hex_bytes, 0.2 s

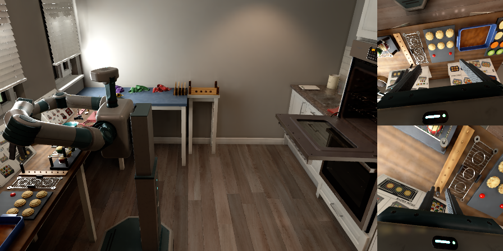R -1063 915 1504, 2 100 0, 31 -1 -95, 36. L -863 701 1203, -33 94 0, 1 1 -100, 126. Base. Camera 1057, 0 42 91, 100 -1 0

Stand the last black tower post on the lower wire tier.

7417F5856800800800B8E800800800800800800035800800800
